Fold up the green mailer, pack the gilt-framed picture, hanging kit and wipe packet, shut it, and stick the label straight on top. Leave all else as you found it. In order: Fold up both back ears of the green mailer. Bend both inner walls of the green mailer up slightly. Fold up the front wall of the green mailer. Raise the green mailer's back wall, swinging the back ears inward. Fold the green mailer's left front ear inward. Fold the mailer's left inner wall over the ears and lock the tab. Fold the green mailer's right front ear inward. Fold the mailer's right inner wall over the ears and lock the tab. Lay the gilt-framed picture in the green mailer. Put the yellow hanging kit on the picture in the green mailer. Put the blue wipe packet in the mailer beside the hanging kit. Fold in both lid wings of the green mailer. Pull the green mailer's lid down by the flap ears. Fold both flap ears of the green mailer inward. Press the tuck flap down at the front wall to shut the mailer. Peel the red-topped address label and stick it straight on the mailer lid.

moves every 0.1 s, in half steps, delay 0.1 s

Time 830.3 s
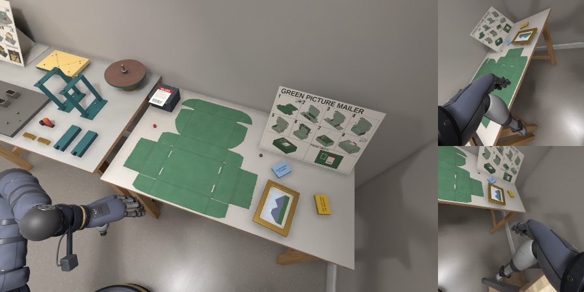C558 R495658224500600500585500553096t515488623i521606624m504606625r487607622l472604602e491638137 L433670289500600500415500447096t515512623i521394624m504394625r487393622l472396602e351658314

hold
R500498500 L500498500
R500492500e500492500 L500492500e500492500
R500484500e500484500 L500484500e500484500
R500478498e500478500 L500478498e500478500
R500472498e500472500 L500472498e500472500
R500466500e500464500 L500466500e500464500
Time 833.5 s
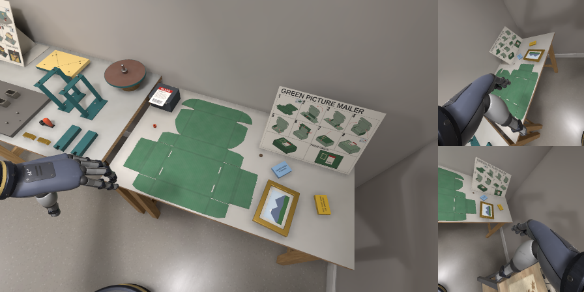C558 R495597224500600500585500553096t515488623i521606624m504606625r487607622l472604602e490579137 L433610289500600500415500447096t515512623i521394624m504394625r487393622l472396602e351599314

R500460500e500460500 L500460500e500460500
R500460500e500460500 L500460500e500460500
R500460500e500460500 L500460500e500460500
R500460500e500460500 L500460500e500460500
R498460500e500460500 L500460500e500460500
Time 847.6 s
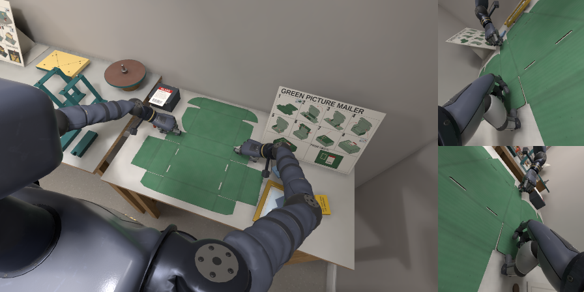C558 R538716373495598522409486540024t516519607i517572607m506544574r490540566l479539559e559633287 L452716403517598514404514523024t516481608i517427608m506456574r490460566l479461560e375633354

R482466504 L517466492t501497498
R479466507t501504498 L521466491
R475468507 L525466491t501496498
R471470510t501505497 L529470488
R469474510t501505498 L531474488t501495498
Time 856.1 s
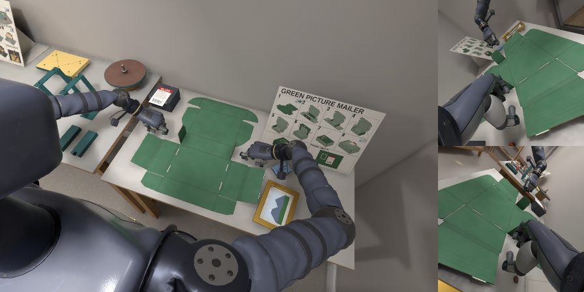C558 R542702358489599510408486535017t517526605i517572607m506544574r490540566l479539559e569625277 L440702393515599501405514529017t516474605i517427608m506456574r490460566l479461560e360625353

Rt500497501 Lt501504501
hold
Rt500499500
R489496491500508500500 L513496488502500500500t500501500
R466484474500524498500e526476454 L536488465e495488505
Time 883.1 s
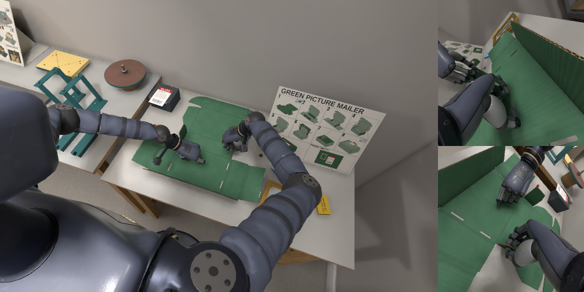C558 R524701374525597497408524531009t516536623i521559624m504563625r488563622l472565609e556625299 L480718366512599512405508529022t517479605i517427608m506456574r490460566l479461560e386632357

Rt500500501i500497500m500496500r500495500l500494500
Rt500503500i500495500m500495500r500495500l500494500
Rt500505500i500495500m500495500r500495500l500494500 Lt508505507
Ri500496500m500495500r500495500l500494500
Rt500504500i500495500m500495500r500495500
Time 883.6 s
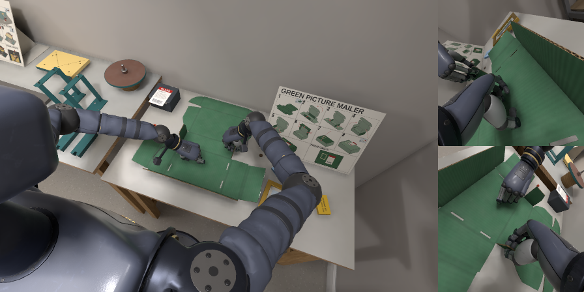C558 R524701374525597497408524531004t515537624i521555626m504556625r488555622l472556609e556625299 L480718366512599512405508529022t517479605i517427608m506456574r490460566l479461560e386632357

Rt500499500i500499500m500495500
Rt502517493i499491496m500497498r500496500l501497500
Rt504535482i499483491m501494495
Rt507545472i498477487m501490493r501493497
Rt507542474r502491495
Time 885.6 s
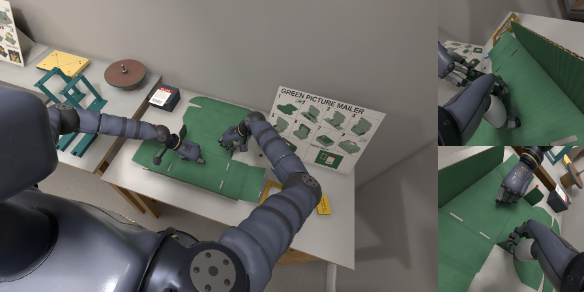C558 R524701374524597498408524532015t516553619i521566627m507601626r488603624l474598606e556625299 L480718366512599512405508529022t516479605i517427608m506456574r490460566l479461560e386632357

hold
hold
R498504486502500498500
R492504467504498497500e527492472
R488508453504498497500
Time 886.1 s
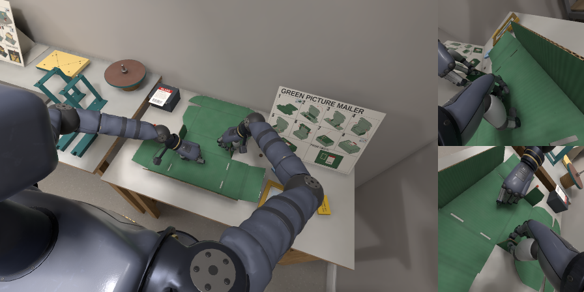C558 R523701372525597499408524532017t516553619i520566627m507604625r488604624l474598605e557625298 L480718366512599512405508529022t517479605i517427608m506456574r490460566l479461560e386632357

R485516449502498498500
R483526450502496498500
R484538452502496498500 Lt505507507
R488548455502496498500 Lt504508507
R493556461499498496500 Lt503509507
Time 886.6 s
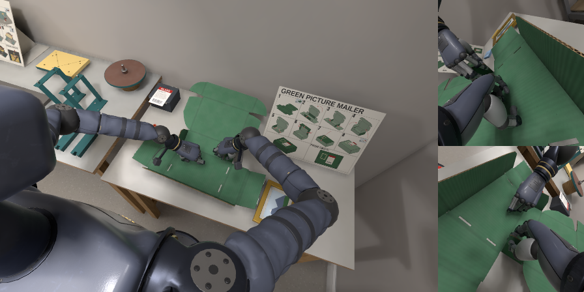C558 R519703361526596506408523532013t517558616i519569627m507604625r488604624l474598605e563625289 L480718366512599512405509529020t519476605i517427608m506456574r490460566l479461560e386632357

R498556470499498496500l498506497 Lt503510507
R503554479 Lt502511507
R507546491t498515489
R508542497 Lt502511507
R508538501t496513491
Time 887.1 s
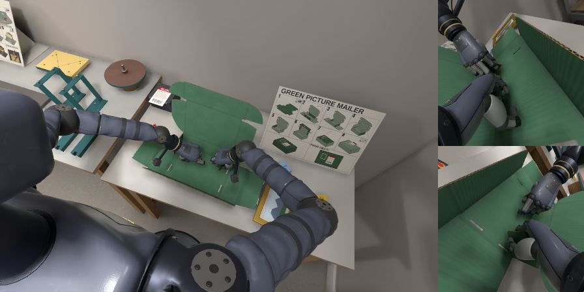C558 R517711356526596508408522532011t522561614i519571628m507603625r488604624l472604602e563629285 L480718365512599512405509529021t518477605i517427608m506456574r490460566l479461560e386632356

R510546501t498515489m499503501
R512552500m499505502
R512558498493500493500m500504502 Lt503511506
R514558498m499505502 Lt504511506
Rm498505502
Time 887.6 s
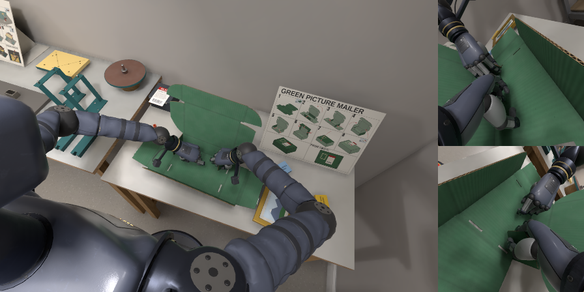C558 R516712356523597512407518532010t523560615i519570627m508599624r488604624l472604602e563630284 L480718364513598512405509529022t515478606i517427608m506456574r490460566l479461560e386633356

Rm497505502 Lt505511506
hold
R516554498m496506502 Lt506511505
R514544498488506487500
R514532498487512490500e496498513
R512522498489512489500
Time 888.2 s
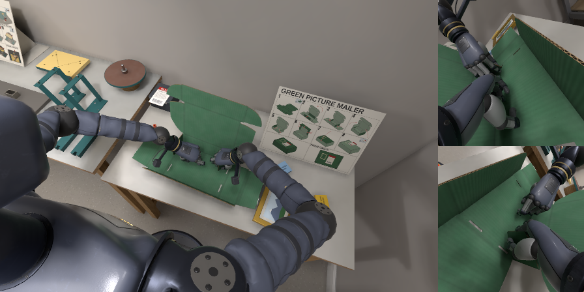C558 R516712356523597510408518534010t523560615i519570627m507600624r488604624l472604602e563630284 L480718365513598512405509529022t516479606i517427608m506456574r490460566l479461560e386632357

R512512500490508489500m500505502
R514502502491506491500m500505502
R515492506491504493500m501505501 Lt504510504
R518484512491502495500m501502500
R518484516492502497500m500498499
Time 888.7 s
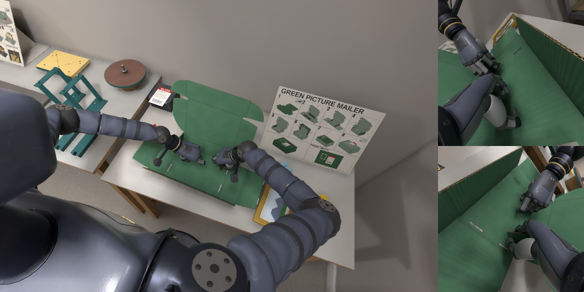C558 R518710355525597505410522538014t522560614i520571628m507607626r488604624l472604602e565628284 L480718365512599512404509528022t518479606i517427608m506456574r490460566l479461560e386632357

R514494512m500497499 Lt503510504
hold
Lt502510503
R503508506
Rt501512492i499480495
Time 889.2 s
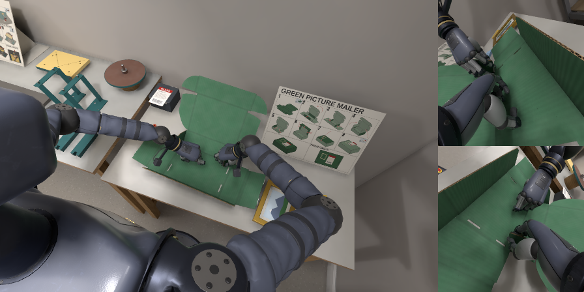C558 R520707357526597502410523538012t519561614i521571628m507605625r488604624l472604602e565626285 L480718365512599512405508528022t518479606i517427608m506456574r490460566l479461560e386632357

R503506508t500504497i500493499 Lt502510503
R503502508t500499500i500501500m500501500
R503496510m500499500 Lt501510502
R501492508496500501500m500497500r500497500l500498501
R499486510t500498501m500495500r500496500l500497502 Lt502510502
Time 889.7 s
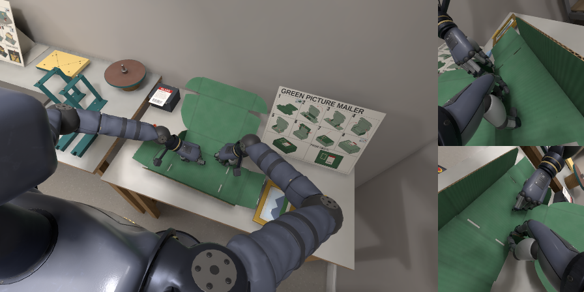C558 R521705357526596501411524538013t519560614i521572628m507605625r488604624l472604602e565625286 L480718365512599512405508528022t517479606i517427608m506456574r490460566l479461560e386632357

R499486510t498478507i500504498m498494500r500496499l500496502 Lt502510502
Rt497470509i500503498m497494500r500497499l500495502 Lt503509501
R503502508t497471507i500501498m498494500r500496499l500495503
Rt498482504i500499500m499494500r500495499l500496502 Lt504509501
Rt499490502i500498500m499494500r499494499l500495502
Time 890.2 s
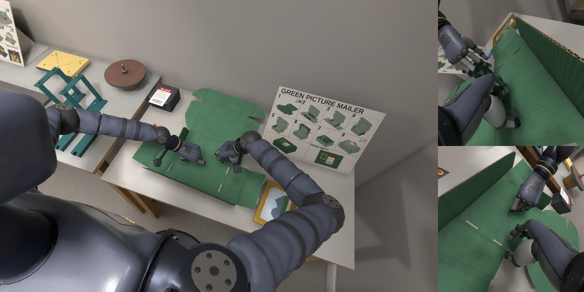C558 R521702357526597500411524538037t516533623i521574626m505596625r488597623l472597606e565624286 L480718365512599512405509528022t516479606i517427608m506456574r490460566l479461560e386632357

Rm499494500r499494499l500495502
Rt500497500m500493500r500494500l500494502
Rm500493500r500494500l500494502 Lt503509501
R499506508m500493500r500494500l500494501
Rm500494500r500494500l500494500
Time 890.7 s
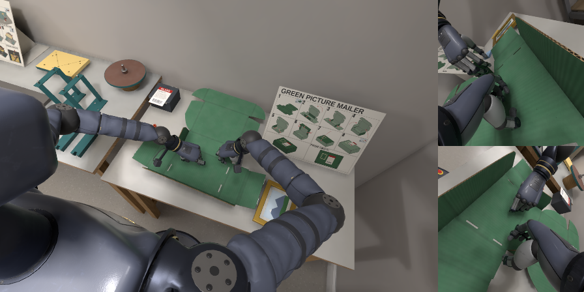C558 R521702358526597500411524538042t515522624i521572626m504586625r487587622l472589609e565624286 L480718365512598512405509528022t517479606i517427608m506456574r490460566l479461560e386632357

Rm500494500r500494500l500493500
Rm500494500r500493500l500494500
Rm500493500r500493500l500494500
R504502514t500503500i500494500m500493500r500494500l500494500
R510498527496500501500m500489500r500488500l500489500
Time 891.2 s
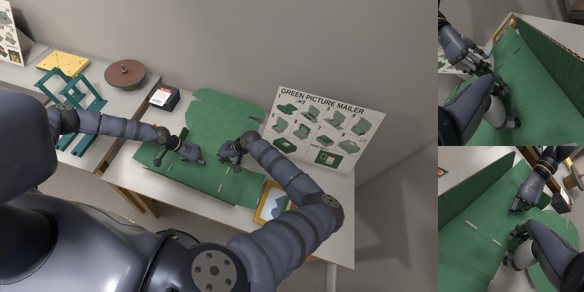C558 R520703358526597500411524538037t515522624i521572626m504576625r487577622l473579609e565624286 L480718365512598512405509528022t516479605i517427608m506456574r490460566l479461560e386632357

R515496536t500503500i500494500m500495500r500495500l500495500
R515496538496502503500t500503500m500495500r500494500l500495500
R512498529496502503500t500503500m500497500r500497500l500497500
R506500517t500499500i500499500m500499500
Rt500507498i500496498m500498499
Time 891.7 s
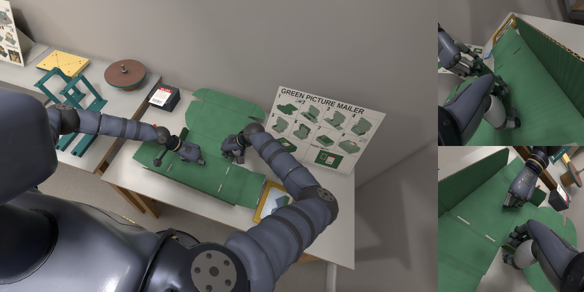C558 R523701364525597498411524538024t515526624i521565626m504566625r487567622l473569609e563624291 L480718365512599512405509528022t516479605i517427608m506456574r490460566l479461560e386632357

Rt500502500i500499500m500499500
Rt500505499i500497499m500498499
Rt500501501i500498501m500496500r500494500l500495500
Rt500502500i500496500m500496500
Rt500502501m500496501r500494500l500495500
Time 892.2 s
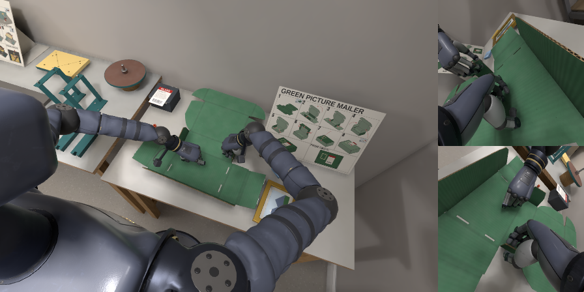C558 R523701364525597498411524538016t515531624i521562625m504563625r487564622l473566609e563624291 L480718365512598512405509528022t516479605i517427608m506456574r490460566l479461560e386632357

Rt500503500i500495500m500496500r500494500l500494500
Rt500503500i500496500m500495500r500494500l500495500
Rt500504500i500495500m500495500r500494500l500494500
Rt500504500i500495500m500495500r500495500l500494500
Rt499504500i500495500m500495500
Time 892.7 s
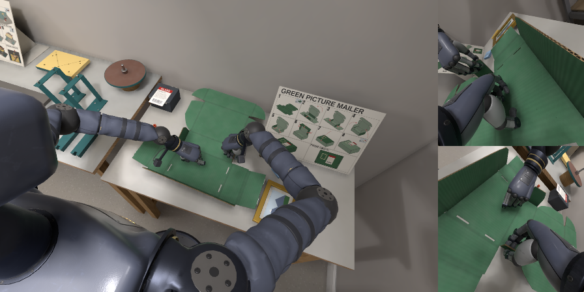C558 R523701364525597498411524538005t516535624i521555625m504555625r487553622l472556610e563624291 L480718365512598512405509528022t516479605i517427608m506456574r490460566l479461560e386632357

Rt500501500i500497500m500498500r500497499l500497500
Rt501511496i500495497m500498498l500497500
Rt502522491i499491495m500496497r501496498
Rt503528487i499487493m500494496r501496498
Rt503526488
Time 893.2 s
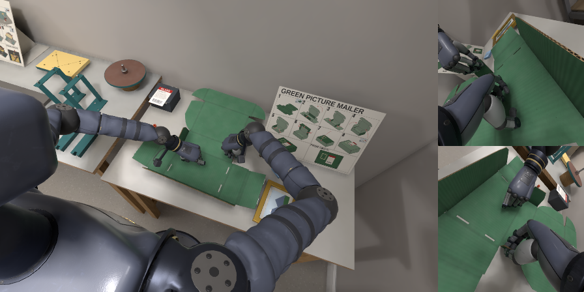C558 R523701364525597498411524538000t515538624i521552625m504553625r487551622l473551610e563624291 L480718365512599512405509528022t516479605i517427608m506456574r490460566l479461560e386632357

Rm501493497
Rt503525489
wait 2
Ri499496498m500506500r500506500l500505500
Rr501506500l497510502
Rt502523489i499494497m501508501r501512504l497510502
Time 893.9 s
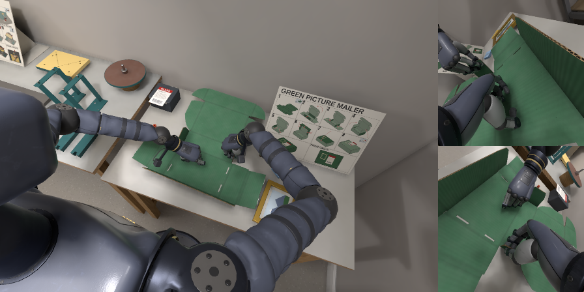C558 R523701364525597498410524538000t516540623i522553625m505554625r487553622l473552610e563624291 L480718365512598512405509528022t516479605i517427608m506456574r490460566l479461560e386632357

Rt502519491i498489495m501512504r502512503l498511502
Rt501517492i498487495m502512504r502512503l499511501
Rt501516492m501512503r500512502l499511500
Ri499486495m500510501r498512502l500511500
Rm499509500r497512501l500511499
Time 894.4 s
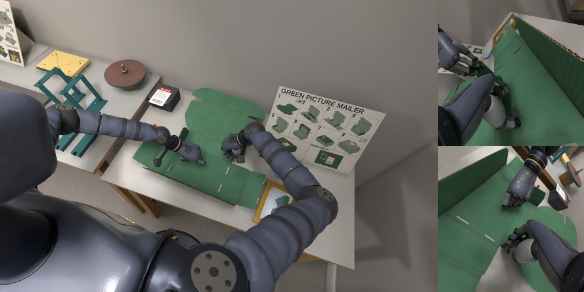C558 R523700364525597498411524538006t516544622i521558626m506573629r489574627l469571612e563624291 L480718365512598512405509529022t516479605i517427608m506456574r490460566l479461560e386632357

Rm499509500r498512500l501511498
hold
hold
hold
R495508493500498498500
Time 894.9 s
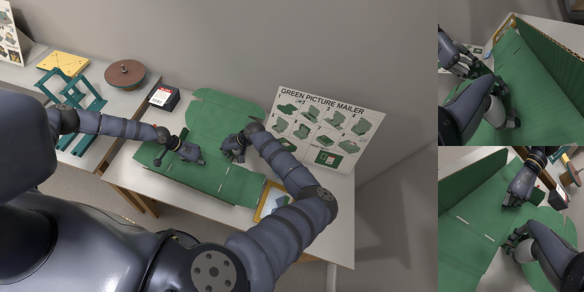C558 R523700364525597498411524538012t516544622i521557626m505583629r487587627l470584610e563624291 L480718365512598512405509529022t516479605i517427608m506456574r490460566l479461560e386632357

R489514475502498498500
R485522464504498497500e515498476
R483528462504498497500
R483536466504498497500
R486542470502498498500
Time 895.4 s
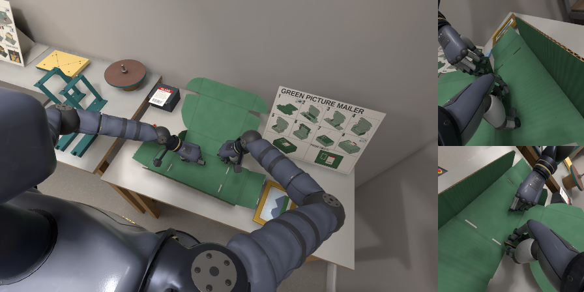C558 R520704356527596502411524538012t516544622i521558626m505584629r487588627l470584610e566625285 L480718365512599512404508528023t516479605i517427608m506456574r490460566l479461560e386632357

R489542479502498498500
R492540485502498500500
R495536493
R498534498
R498530502
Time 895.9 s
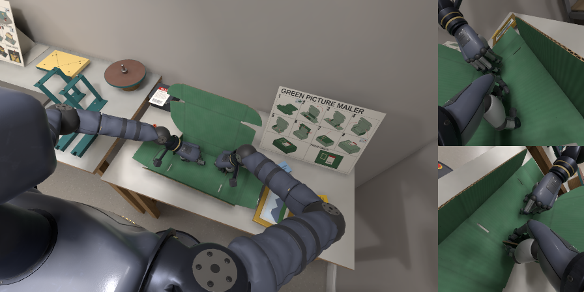C558 R518711351528596506411524538012t516544622i521558626m505584629r487588627l470584610e566627282 L480718365512599512405508528023t516479605i517427608m506456574r490460566l479461560e386632357

R502534500m500511500r499511498l503511496
R504534499
Rm501512501r499511498l502511496
Rm502512501r499508498l500507497
Rm503512501l500505498
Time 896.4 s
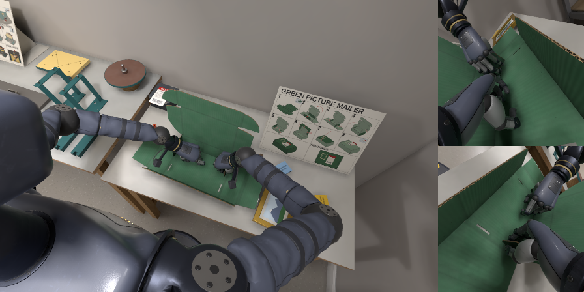C558 R517713351526596507410521538010t517544622i521558626m505580626r485600625l473597606e565629281 L480718365513598512405509529022t516479605i517427608m506456574r490460566l479461560e386632357

Rm504512501l500504498
hold
R504526499493498495500
R504528499493498493500
R502532502
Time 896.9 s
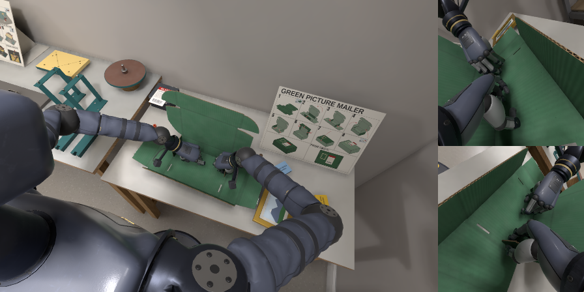C558 R517713352527596508410522539010t518544622i521558626m506581625r485604623l472601604e565629281 L480718365513598512405509529022t516479605i517427608m506456574r490460566l479461560e386632357

R502536502491500491500m499512501r500499500l500501500
R504538499m498512501 L487540496
R504538499489500491500m497512501l500502499 L492524497496506497500
R506538501i499490496r501499502l500502499 L494506497496510497500
Ri499490497m498512501r502496502 L496480497496508497500e482490504
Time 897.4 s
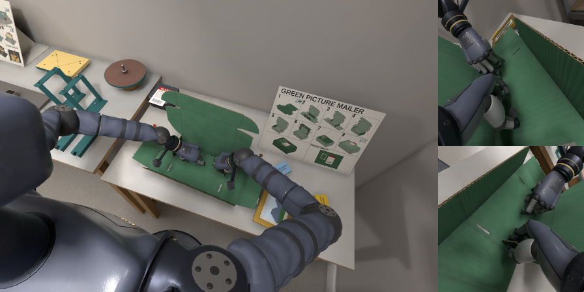C558 R517713352529595508411523539011t518544622i521558626m505581624r485604623l472603603e565629282 L480718364513598512405509530022t515479606i517427608m506456574r490460566l479461560e386633356

Rm500512501r502496502 L498454498497506496500e480470515
L500430500497504496500t499497499e477454521
L495422495t498493499
L483420496498498500500
L469424496498492502500t499496500
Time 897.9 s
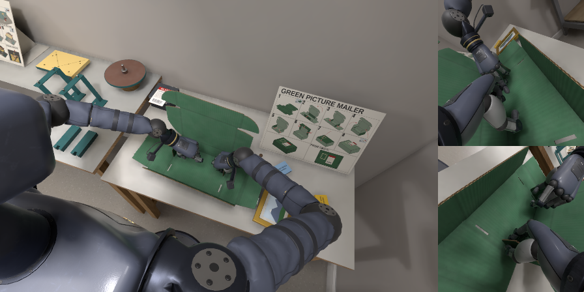C558 R516713352528596509411523539012t518545621i521559626m503585624r486601624l472604602e565629282 L479704362515598510407511535027t518483607i517427608m506456574r490460566l479461560e380624360

L447432495499484504500t499498500
L430442493501478504500
L431462495498472502500
L441482500498466502500
L452496504498464502500
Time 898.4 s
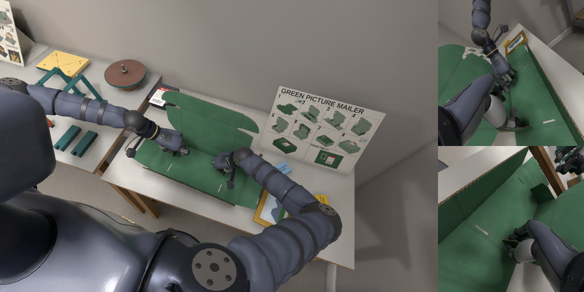C558 R516713352528596508411523539012t518545621i521559626m504585624r486601624l472604602e565629282 L464686359512598513402509520022t516479607i517427608m506456574r490460566l479461560e362611359

L460502505498464502500
L463506507498464502500
L463506507498464502500
L463506507500464502500
L465504507500466502500
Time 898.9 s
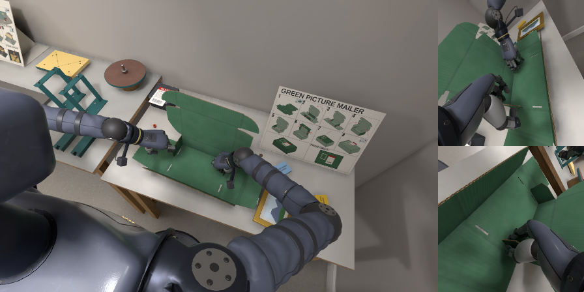C558 R516713352528596508411523539012t518545621i521559626m504585624r486601624l472604602e565629282 L451685359506599515401508486022t516479607i517427608m506456574r490460566l479461560e348618350

L479504507498478500500
hold
hold
hold
hold
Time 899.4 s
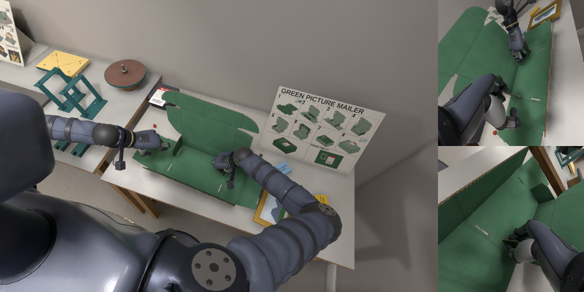C558 R516713352528596509411523539012t518545621i521559626m504585624r486601624l472604602e565629282 L446685359503599515405508470022t516479607i517427608m506456574r490460566l479461560e343620345

hold
L505506509
L506508513
hold
hold
hold
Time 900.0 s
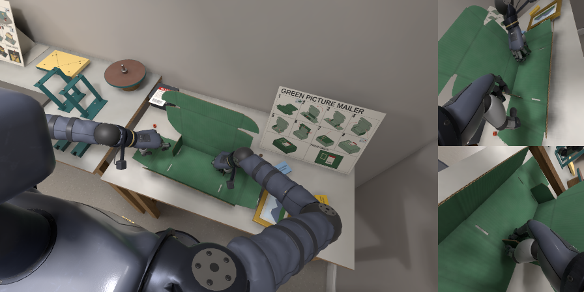C558 R516713352528596509411523539012t518545621i521559626m504585624r486601624l472604602e565629282 L446686359503599515405507470022t516479607i517427608m506456574r490460566l479461560e344620346

Li500499502
Lt501504507i500493510m500500510
Lt501515515i501481516m499492530
Lt500526516i503473513m499464546
Lt499527509i506478506m501441538
Lt499518501i504491501m501455518
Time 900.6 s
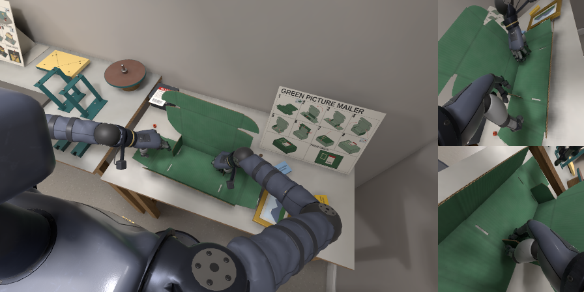C558 R516713352528596509411523539012t518545621i521559626m504585624r486601624l472604602e565629282 L446686359503599515405507470066t517500624i518401625m505436617r490460566l479461560e344620346

Lt498508498i504496499m501472502
Lt499503499m500488499
Lm500493500
Li501499500
hold
hold
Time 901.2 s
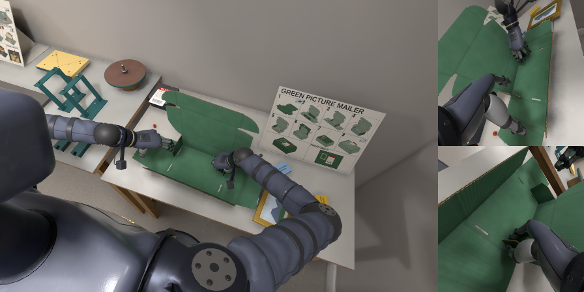C558 R516713352528596509411523539012t518545621i521559626m504585624r486601624l472604602e565629282 L446686359503599515405507470096t515512623i524394624m506394625r490460566l479461560e344620346

hold
hold
L493508491500484502500t500492502i500506501m500503500
L481512476502470502500t500489502i500515501m500512500
L476512469502464500500m500512500
L476512471502462500500t499495500i500504500m500511500
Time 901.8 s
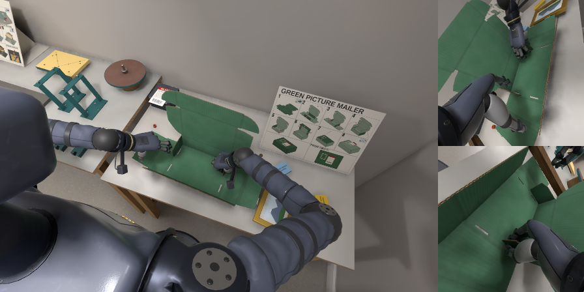C558 R516713352528596509411523539012t518545621i521559626m504585624r486601624l472604602e565629282 L443687355500599517410507457085t516504625i524406626m506401625r490460566l479461560e342625341

L478512473502462500500t499497500i500502500m500505500
L478512473502464500500t500497500m500503500e501532476
L478512471502464502500e506532481
L478512471500464502500t501488501i499506501m500506500r500499498l500500498
L478512471500462500500t500498500i500502500m500502500r500499500l501500500
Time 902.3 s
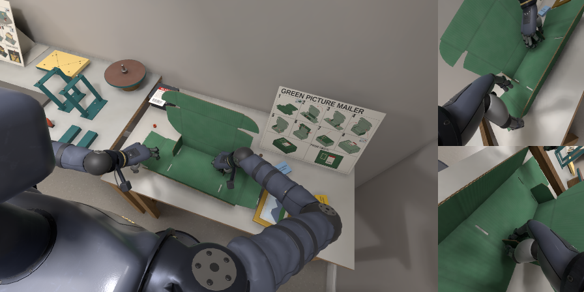C558 R516713352528596509411523539012t518545621i521559626m504585624r486601624l472604602e565629282 L436689347496598518427509432075t515499625i524409625m506409625r490460566l479461560e341632336

L476514473502462500500t500490500i500505500m500505499r500500499l501500499
L476522473502464502500t499504499i500497499m500497500r500500501l500500501
L478534473502466502500i500496500
L485562482504474499500
L493584495504484499500e513530474
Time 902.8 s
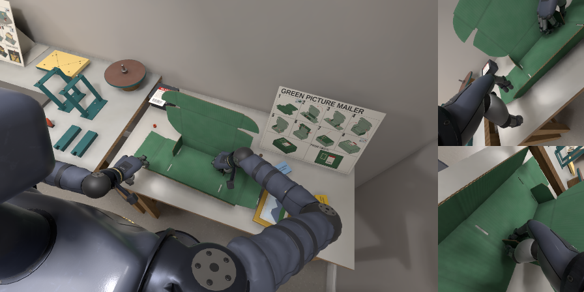C558 R516713352528596509411523539012t518545621i521559626m504585624r486601624l472604602e565629282 L429693338490598517455511412069t515494625i523411625m506411625r490460566l479461559e344643328

L507570519504492499500e515518494
L515542540
L525518549496500501500
L527506553494500503500m501499500
L535496550492500503500
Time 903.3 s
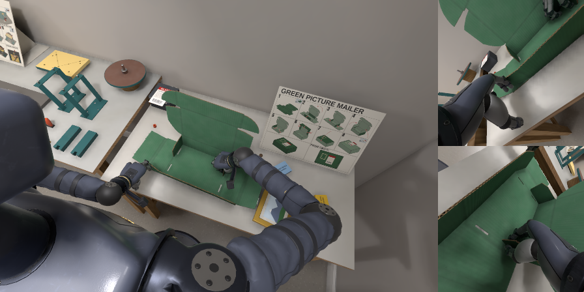C558 R516713352528596509411523539012t518545621i521559626m504585624r486601624l472604602e565629282 L430707342490598519462514409072t515497624i524409626m506410625r490459566l478461560e348647326

L543494547491502505500
L554490541489502506500e549506534
L561488532488500504500e559508535
L567490521488500504500
L568494507491500505500
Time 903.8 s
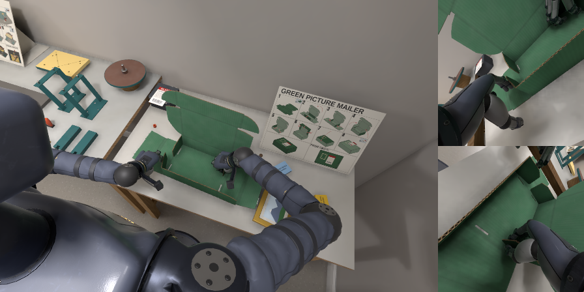C558 R516713352528596509411523539012t518545621i521559626m504585624r486601624l472604602e565629282 L441704351486598512462505408072t515497624i523410626m507409625r490459566l478461560e358649334

L563496490494500503500i501499499
L557500472i501499499
L545504460
L532504455e537520489
L517504459
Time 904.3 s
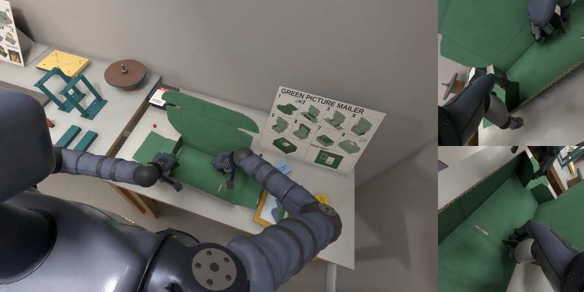C558 R516713352528596509411523539012t518545621i521559626m504585624r486601624l472604602e565629282 L457703344485599507461501408073t515497624i524409625m507409625r490459566l478461560e376656334

L505504463
L495504464
L494504469i500501501
L496504484
Li500502501
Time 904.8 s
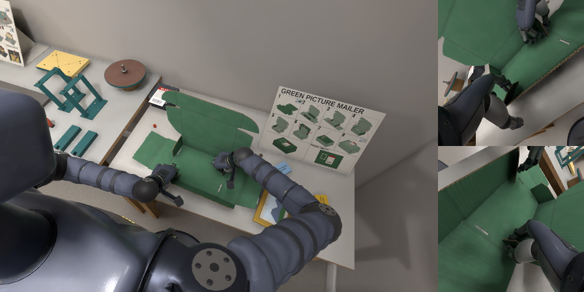C558 R516713352528596509411523539012t518545621i521559626m504585624r486601624l472604602e565629282 L457703334485599508461501408074t515497624i524408625m507409625r490459566l478461560e377659330

hold
Li500502500
L503502506i500502500
L503502510t500495500i500499500m500504500
L507500525m500505500
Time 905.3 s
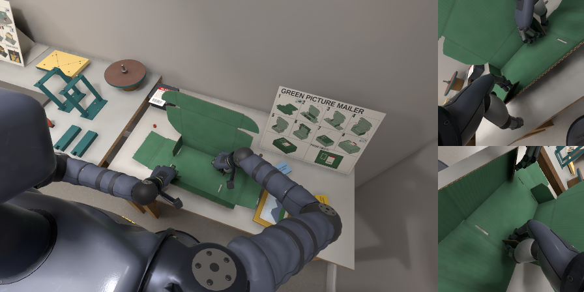C558 R516713352528596509411523539012t518545621i521559626m504585624r486601624l472604602e565629282 L457703333485599508461501408073t515497624i524409626m507409625r490459566l478461560e377659330

L510496545t500495500m500505500
L507482552i500501500m500501500e499480526
L499466551t501488499i499507500m500505499r500500498l501500498
L488448550498500500500t501478498i499513500m500510498r500500497l501500497
L474444546496500497500t502471495i499517499m499515497
